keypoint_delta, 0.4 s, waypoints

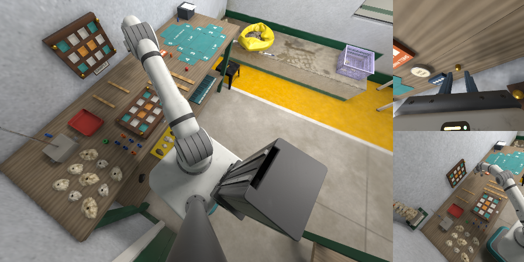R -416 604 879, -28 85 46, -86 -1 -51, 28. Base. Camera 1486, 0 91 41, 100 0 0

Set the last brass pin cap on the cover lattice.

R487544525499500502499499502 B500500500
